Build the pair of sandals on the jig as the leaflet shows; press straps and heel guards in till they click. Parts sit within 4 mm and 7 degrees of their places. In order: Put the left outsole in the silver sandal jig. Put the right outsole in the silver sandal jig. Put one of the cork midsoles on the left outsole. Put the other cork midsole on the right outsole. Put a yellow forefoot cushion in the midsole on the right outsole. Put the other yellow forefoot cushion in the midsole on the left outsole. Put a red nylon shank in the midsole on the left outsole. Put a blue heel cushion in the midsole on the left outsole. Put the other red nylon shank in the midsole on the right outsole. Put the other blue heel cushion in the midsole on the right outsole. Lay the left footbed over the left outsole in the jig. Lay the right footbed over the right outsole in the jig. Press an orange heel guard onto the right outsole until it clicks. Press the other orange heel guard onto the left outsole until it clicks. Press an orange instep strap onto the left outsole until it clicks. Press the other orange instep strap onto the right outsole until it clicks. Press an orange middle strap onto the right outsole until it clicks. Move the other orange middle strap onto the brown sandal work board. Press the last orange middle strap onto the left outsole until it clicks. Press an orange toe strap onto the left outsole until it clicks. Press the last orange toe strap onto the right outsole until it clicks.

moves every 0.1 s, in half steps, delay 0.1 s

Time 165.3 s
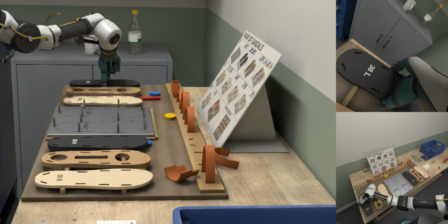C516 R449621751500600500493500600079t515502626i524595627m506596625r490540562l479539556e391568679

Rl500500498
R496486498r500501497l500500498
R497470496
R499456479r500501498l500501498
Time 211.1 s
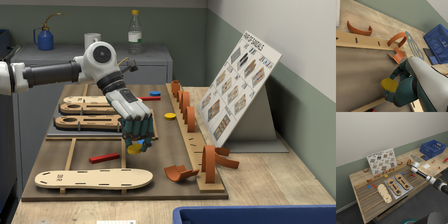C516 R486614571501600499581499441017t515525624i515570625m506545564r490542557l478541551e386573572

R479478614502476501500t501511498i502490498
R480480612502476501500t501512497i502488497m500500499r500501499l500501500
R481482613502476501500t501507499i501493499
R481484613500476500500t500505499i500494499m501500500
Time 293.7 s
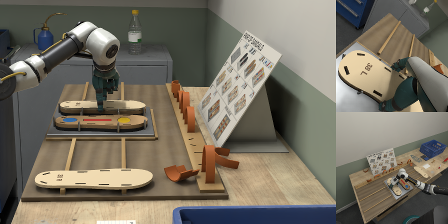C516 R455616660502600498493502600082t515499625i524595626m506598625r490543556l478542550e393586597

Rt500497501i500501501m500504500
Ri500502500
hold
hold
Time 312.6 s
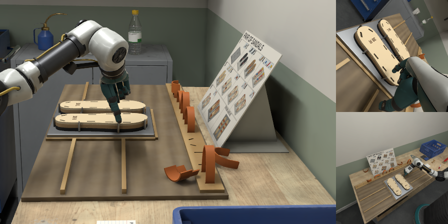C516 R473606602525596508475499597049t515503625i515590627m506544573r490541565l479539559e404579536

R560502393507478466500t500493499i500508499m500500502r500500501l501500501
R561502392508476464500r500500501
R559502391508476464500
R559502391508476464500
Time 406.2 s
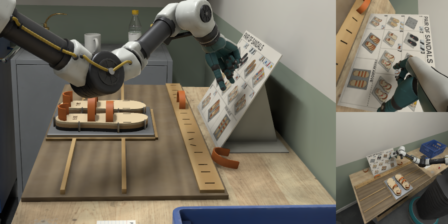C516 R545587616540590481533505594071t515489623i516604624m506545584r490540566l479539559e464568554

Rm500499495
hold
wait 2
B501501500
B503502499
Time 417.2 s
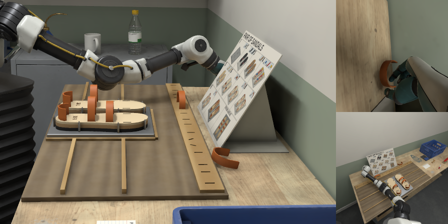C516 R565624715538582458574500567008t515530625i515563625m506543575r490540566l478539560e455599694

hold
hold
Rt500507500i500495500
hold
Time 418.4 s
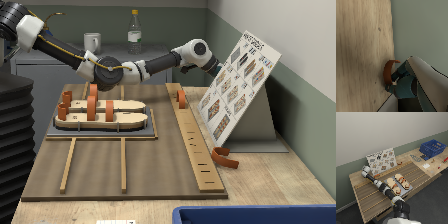C516 R565626715538582458574500567000t515540625i516555626m506543574r490540566l478539560e455600694

Rm500500497r500500497
Rt501510497i502490497m500500497r500500497l501500498
Rm500500497l501500498
R496492500i501490496m500500497r500500497l500500498
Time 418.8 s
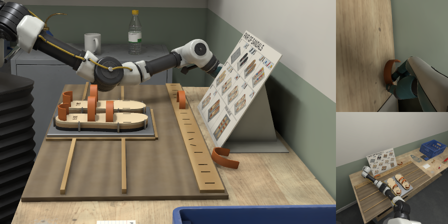C516 R565626715538582458574500567000t515541624i517555625m506544571r490540563l479539556e455600694

R496476498m500500497r500500497l500500498
R498458499
R498446499t501508497i501492497m500500497r500501497l500501498
R496446500t501505498i501495498
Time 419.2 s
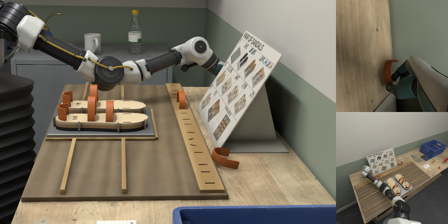C516 R565623715538582458574500567000t515541625i516554625m506544567r491540559l479539554e455599694

R496454500m500501499r499502499
R496462500r499501501l500501501
R496476500i501495499m500500501
hold
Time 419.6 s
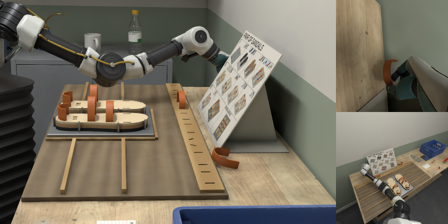C516 R565615715538582458574500567000t515541624i516555625m506544565r490542558l479540553e457596695

R496494498
hold
hold
R496492498
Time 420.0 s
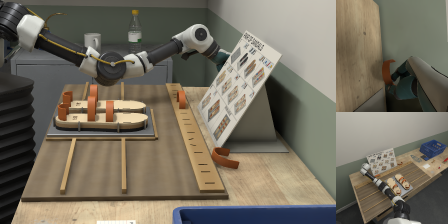C516 R565614715538582458574500567000t515541624i517555626m506544566r490542559l478541554e457596695

R496482498e500482504
R496466500e499464506
R496450500e497446507
R496442500e498438508
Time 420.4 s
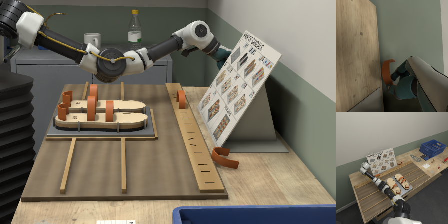C516 R565610715538582458574500567000t515541624i517555626m506544566r490542559l478541554e457593695

R496438500e498436508
R496440500e498438508
R496446500e499442506
R498452499e497444505
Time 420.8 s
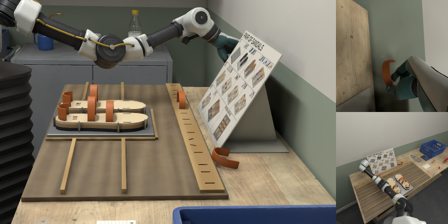C516 R565599715538582458574500567000t515541624i517555626m506544566r490542559l478541554e456582696

R496454500e498446504
R496452500e498444504
R496448500t502505499i500494498m500500501r500500501e498442504
R496452500e498442504
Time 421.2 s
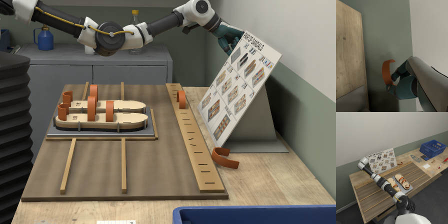C516 R565590715538582458574500567000t515541624i517555626m506544566r490542559l478541554e456572697

R496450500e498442504
R496450500e498442504
R496448498e500442504
R496456500e499446502
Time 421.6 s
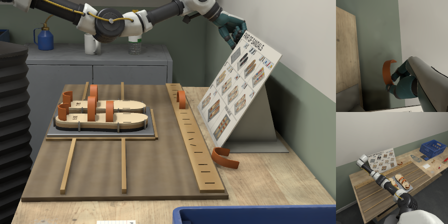C516 R565581715538582458574500567000t515541625i516555626m506544567r490542560l478541554e455561698

R496468500e499456502
hold
hold
hold
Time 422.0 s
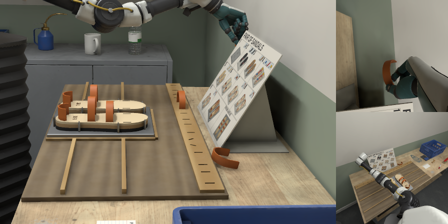C516 R565576715538582458574500567000t515541625i516555626m506544567r490542560l478541554e455553698

hold
R496490498
hold
R494486499
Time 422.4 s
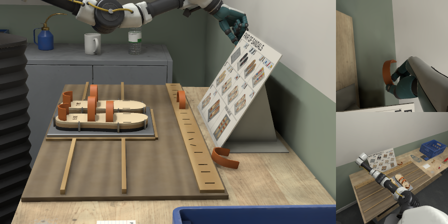C516 R565576715538582458574500567000t515541625i516555626m506544567r490542560l478541554e455554698

R494472499
R484466501
R464476505
R438498513
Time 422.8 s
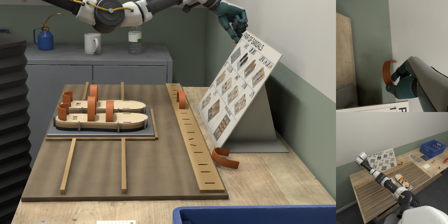C516 R563573715538582458574500567000t515541625i516555626m506544567r490542560l478541554e455553697

R414516519
R397528522t502507498i501492497m500500499r500500499
R389538523i501491497m500500498l500500499
R389542523t502509497i502490496r500501498l500500498
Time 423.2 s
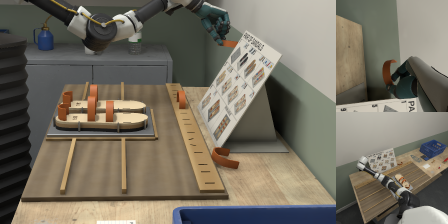C516 R548576718539582458574500567000t515541625i516555626m506544567r490542559l478541554e450565687

R391546523t502511496i502489496m500501498r500501498
R393546524t502512496m500501498r500501498
R390548525i502489496m500501498r500501498l500501499
R393548524
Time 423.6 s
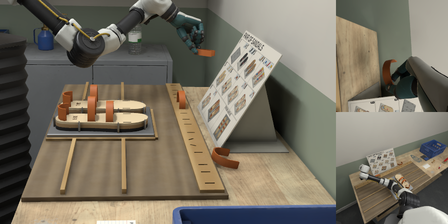C516 R527586723539582458574500567000t515541624i516554625m506545564r490543557l478541552e441576676

R393550524
R395550525
R395552525
R396554523
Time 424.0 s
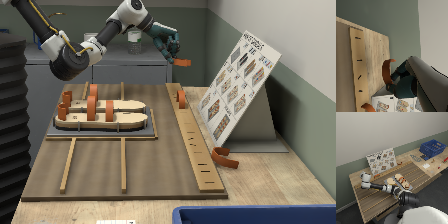C516 R507596727539582458574500567000t515542624i517555626m506545563r490543556l478542551e429586674

R398556522
R401558521498500499500
R407558522
R425554517t502507498i500491497
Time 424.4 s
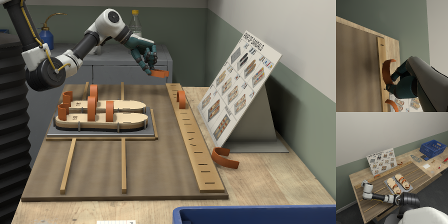C516 R488607731539582458574500567000t515542624i517555626m506545563r490543556l478542551e410598679

R447546513t502504499i500494498r500500501
R472534507m500499502r500499502l501499501
R488518503t502505498i501495498l501499502
Rm500499503r500499502l501499502
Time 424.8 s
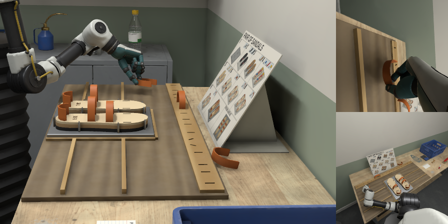C516 R479615733539582458574500567000t515540625i516555626m506545564r490543557l478542552e394603682

hold
hold
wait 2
R498498504
R500498504
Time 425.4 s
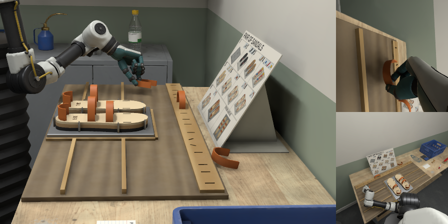C516 R479616733539582458574500567000t516541624i516555625m506544566r490542559l479541553e394603682

hold
hold
hold
R500510500500504500500
R500524500500506500500
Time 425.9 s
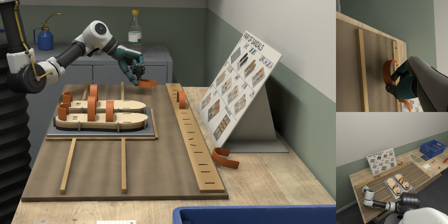C516 R479616733539582458574500567000t516541624i516555625m506544566r490542559l479541553e394603682

R500528500500506500500
R497522501500504500500
R497516501
R497516501t501504499i501496499
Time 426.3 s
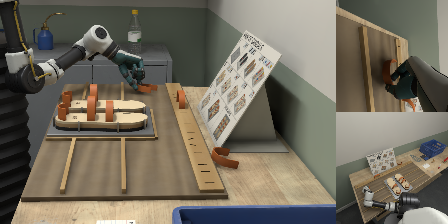C516 R479621733537582456576500565000t516541624i516555625m506544566r490542559l479541553e393603683

Rt500501500i500499500
Rt500499500i500501500
Rt500497500i499503500
Rt500495500i499505500
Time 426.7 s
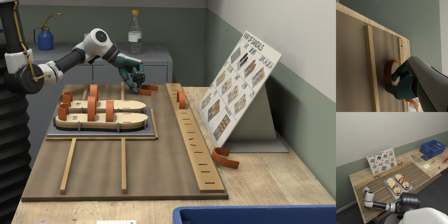C516 R479623733537582456577500564000t516540625i516556626m506544566r490542559l479541553e392603682

Rt500492500i499508500m500499503r500499503l500500502
Ri499505500m500498504r500498503
Rm500499504r500498504
Rm500499503r500499503l500500502
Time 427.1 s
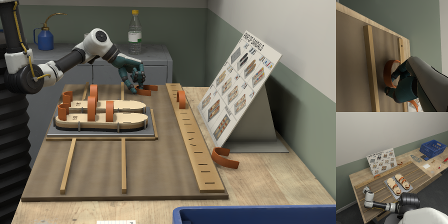C516 R479623733537582456577500564005t516532625i515562626m506543569r490541561l478541555e392603682

R499498502m500500502
Rm500500502r500500502
Rr500500502l500500502
Rm500501502
hold
Rl501498502
hold
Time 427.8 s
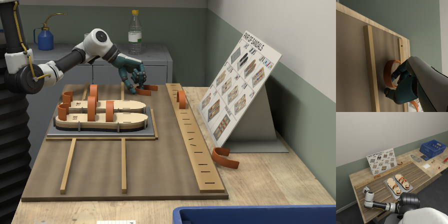C516 R479623733537582456577500564007t516531625i515563626m507543574r490540566l478540559e392603682

R499486502t500489500i500511500l500499501
R498468504t500477500i500523500
R508454520499494497500t499467500i499533500
R520452547497486496500t500472500i500526500
R534462578495478496500t500483499i500515499l501500500
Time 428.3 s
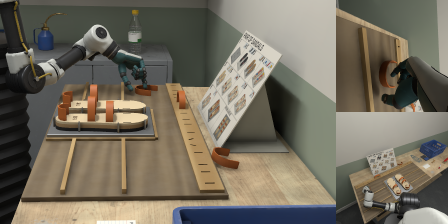C516 R480619734538582456576500565038t515511625i515584626m507543574r490540566l478539560e393603684

R540474597495472496500
R545484606494468495500
R546490604495468493500i500501500
R542492593496472494500
